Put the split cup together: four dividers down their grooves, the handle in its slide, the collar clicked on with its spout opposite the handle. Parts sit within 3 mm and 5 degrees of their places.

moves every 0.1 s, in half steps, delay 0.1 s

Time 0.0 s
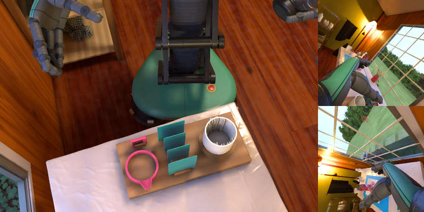C564 R460609333559506420426543448096t515488623i521606624m504606625r487607622l472604602e399649426 L576646362408514464466517593096t515512623i521394624m504394625r487393622l472396602e606714450

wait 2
Ri501500500r500489501l500498501
Ri502500500m501500500r500458494l502476507
Ri502500500m502500500r502437467l506446496
Rm502500500r503450448l507439468
Rl505462455
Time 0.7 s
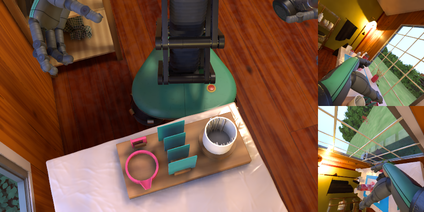C564 R460609333559506420426543448096t515488623i523605624m505606625r488562613l474576609e399649426 L576646362408514464466517593096t515512623i521394624m504394625r487393622l472396602e606714450

Rl501489465
Rl500500486
Ri500498501r500501495l500501494
R509510495502490487500t500506501i500491501m500494500
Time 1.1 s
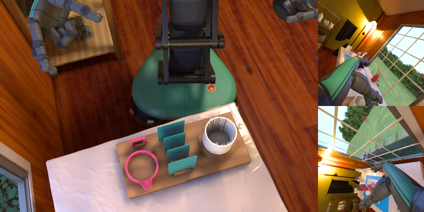C564 R460609333559506420426543448096t515488623i523606624m506606625r490539571l478538563e399649426 L576646362408514464466517593096t515512623i521394624m504394625r487393622l472396602e606714450

R521528488506476468500t500511501i500486501m500488500
R530540483509468452500t500511501i501488500m500488500r500500499
R534542482510466444500t500512500i501490500m500488500
R536544483512468437500t500513500i500489500m500488500
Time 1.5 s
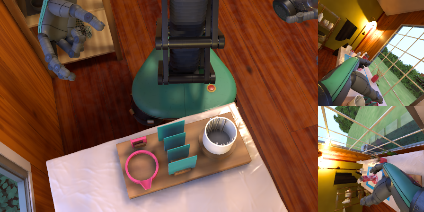C564 R464614331570495429444558441081t515498624i523592626m506596625r490540566l478539560e398651429 L576646362408514464466517593096t515512623i521394624m504394625r487393622l472396602e606714450

R536544483514470432500t500513500i500489500m500488500
R539546484517474428500t500513500i500489500m500488500
R539546484518476424500t500511500i500488500m500488500
R542546486519478419500t500510500i500487500m500488500
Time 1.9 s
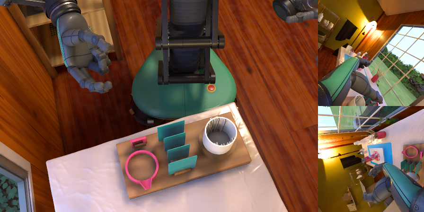C564 R472622328574466443491580441052t515513624i524579626m506581625r490540566l478539560e397657432 L576646362408514464466517593096t515512623i521394624m504394625r487393622l472396602e606714450

R543544485519482415500t500509500i500492500m500488500e515550488
R546544486522484412500t500509500i500494500m500495500
R547542488525486409500t500503500m500495500
R544534491522488423500t500504500e517522477
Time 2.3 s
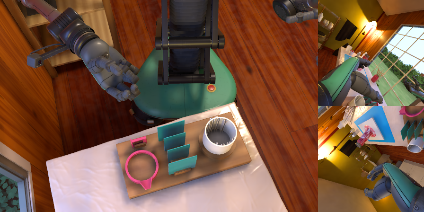C564 R481630325551434444549575456027t515525624i524566626m506567625r490540566l478539560e401668430 L576646362408514464466517593096t515512623i521394624m504394625r487393622l472396602e606714450

R530522496515494450500t500501499i500498499m500498499e500476481
R514512497510498469500t500507499i499496499m500497499r500500498l500501498e498474488
R509510497510498473500t500501500i500499500m500499500r499500500l501500500e505498490
R514510497510498473500t500506499i500497499m500497499r500500499l501500499
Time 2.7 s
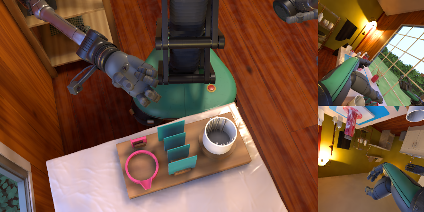C564 R486635323523426437578553467019t515529624i524563625m506564625r490540566l478539559e403668426 L576646362408514464466517593096t515512623i521394624m504394625r487393622l472396602e606714450

R514512497510498473500t500499500i500502500m500501500r500500501l500500501
R516508497508498474500
R524516496515498457500t500498501
R536526494525498432500t500499501
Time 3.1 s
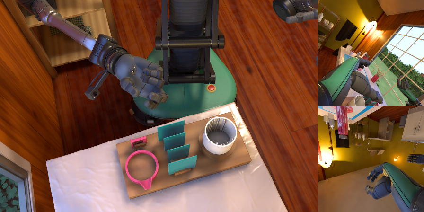C564 R488638322510427432588538472017t515531624i523563625m506563625r490540566l478539559e405672423 L576646362408514464466517593096t515512623i521394624m504394625r487393622l472396602e606714450

R544534491533498419500
R545536489538500419500
R541538490540504425500e573556466
R537542491541506429500e574548470
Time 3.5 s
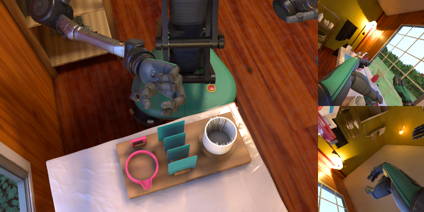C564 R495645319476449418597493476019t515530625i523564625m506564625r490540566l478539560e418685416 L576646362408514464466517593096t515512623i521394624m504394625r487393622l472396602e606714450

R535544492541508435500
R531546491544510443500
R526550491544514449500
R524552490544516455500
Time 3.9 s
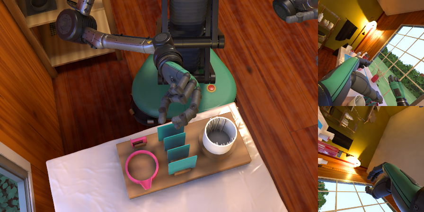C564 R502656317456493411583458462019t515530625i523564625m506564625r490540566l478539560e434695411 L576646362408514464466517593096t515512623i521394624m504394625r487393622l472396602e606714450

R520556491544516462500
R516558492545518465500
R514560493545520470500e564504482
R512560492545522476500e550486472
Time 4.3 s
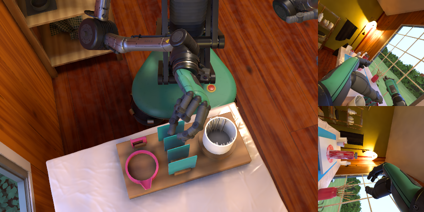C564 R506670315449535421563453438019t515530625i523564625m506564625r490540566l478539560e449700408 L576646362408514464466517593096t515512623i521394624m504394625r487393622l472396602e606714450

R511562490545522482500e536470464
R511562490545522484500e534466463
R511562490545522489500e545474472
R511564490544522493500e557480480
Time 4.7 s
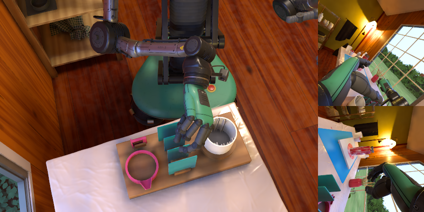C564 R508685314446565447545469416019t515530625i523564625m506564625r490540566l478539560e458695402 L576646362408514464466517593096t515512623i521394624m504394625r487393622l472396602e606714450

R514566491542520498500
R514566491536518500500
R509550495524512502500
R504522499511504501500
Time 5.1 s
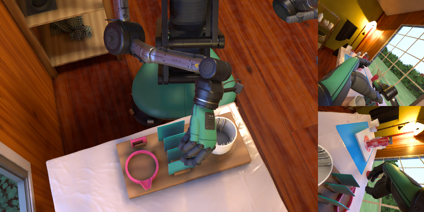C564 R510700313441578478530495405019t515530625i523564625m506564625r490540566l478539560e470691398 L576646362408514464466517593096t515512623i521394624m504394625r487393622l472396602e606714450

hold
hold
hold
R499500498
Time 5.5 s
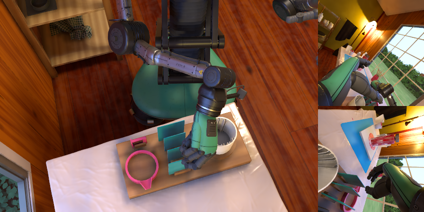C564 R511703314441579483528500404019t515530625i523564625m506564625r490540566l478539560e472690398 L576646362408514464466517593096t515512623i521394624m504394625r487393622l472396602e606714450

R497508499
R494516500502502499500
R494522500
R495524498
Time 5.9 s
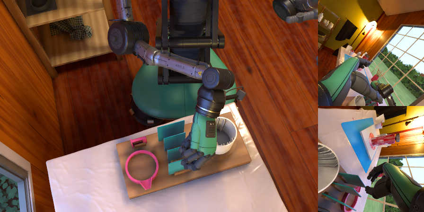C564 R510704313441579483528500404019t515530625i523564625m506564625r490540566l478539560e472691398 L576646362408514464466517593096t515512623i521394624m504394625r487393622l472396602e606714450

R497530499
R498534501
R498530501
R500522500
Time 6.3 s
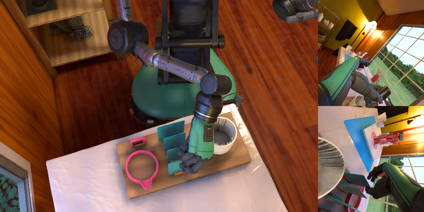C564 R510711313441579484528501404019t515530625i523564625m506564625r490540566l478539560e471693400 L576646362408514464466517593096t515512623i521394624m504394625r487393622l472396602e606714450

hold
hold
hold
hold
Rt500504500i500499501m500498501
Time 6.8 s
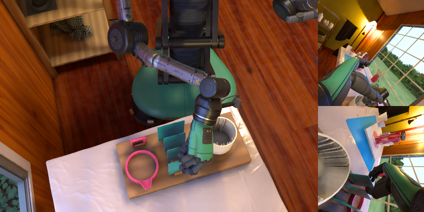C564 R510714313441579484528501404019t515530625i523564625m506564625r490540566l478539560e471694401 L576646362408514464466517593096t515512623i521394624m504394625r487393622l472396602e606714450

Rt500506500i500497501m500496501
Rt500506500i500495500m500496500
Rt500505500i500493500m500494500
Rt500505500i500494500m500494500
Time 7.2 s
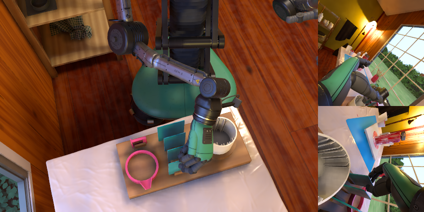C564 R510714313441579484528501404009t515536625i523560626m506560625r490540566l478539560e471694401 L576646362408514464466517593096t515512623i521394624m504394625r487393622l472396602e606714450

Rt500505500i500494500m500495500
Rt500505500i500493500m500494500
Rt500503499i500497499m500498499
Rt501509496i499496497m500497497r500500498l501500498
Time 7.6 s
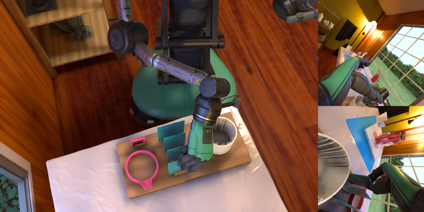C564 R510713313441579483528501404000t515539625i524554627m506554626r490540566l478539560e471694401 L576646362408514464466517593096t515512623i521394624m504394625r487393622l472396602e606714450

Rt502516493i498494496m500495496r500500497
Rt502516494i498493497m500494497l501500497
Ri498492497r500500497
R500498500t501514495r500500497l501500497
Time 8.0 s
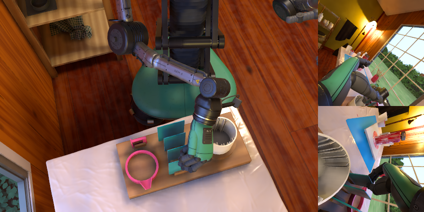C564 R510714313441579484528501404000t515541624i523555625m507554625r490540563l479539557e471694401 L576646362408514464466517593096t515512623i521394624m504394625r487393622l472396602e606714450

R500494500r500500497
R500488500r500500497l500500498
R501472502r500500497l500500498
R501456502500496500500
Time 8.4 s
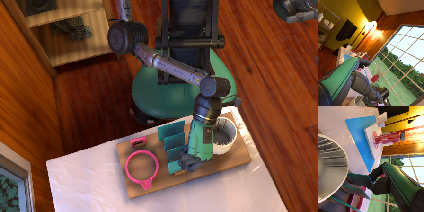C564 R509712313441579484528501404000t515541624i523555625m507554625r490540560l479539554e471694400 L576646362408514464466517593096t515512623i521394624m504394625r487393622l472396602e606714450

R508434504500480500500r500501498l500501498
R513420508500464500500e474484486
R518416511500454500500e455474480
R522420514500448500500m499493497r499501499l500501499e443464475
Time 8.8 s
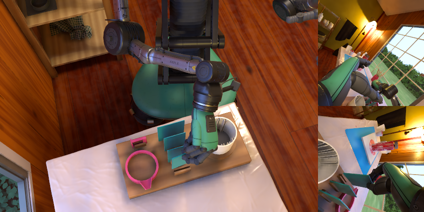C564 R512698314445579473544501410000t515541624i523554625m507554625r490541558l479540552e469691398 L576646362408514464466517593096t515512623i521394624m504394625r487393622l472396602e606714450

R524438519502446499500e443468482
R527456524502444499500e446476491
R530476532502444499500r500501499l500501499e454490501
R531488534502446499500
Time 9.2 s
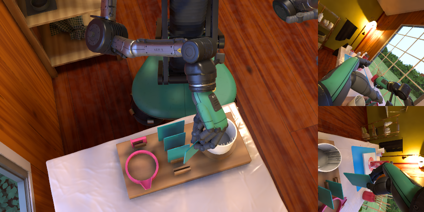C564 R518686317459579454576501435000t515541624i523554625m506554625r490542557l478541551e458685394 L576646362408514464466517593096t515512623i521394624m504394625r487393622l472396602e606714450

R531498536501446497500
R534502537501444497500
R534504537501444497500
R534506537499446498500
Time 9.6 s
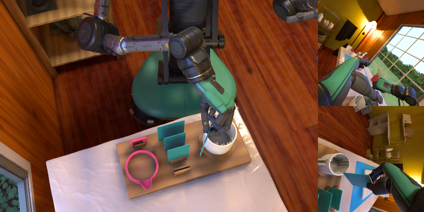C564 R526685325481579442595501469000t515541624i523554625m506554625r490542556l478542551e451686396 L576646362408514464466517593096t515512623i521394624m504394625r487393622l472396602e606714450

R534506537499446498500
R533506535502444499500
R535506534502444499500
R532506531502448499500
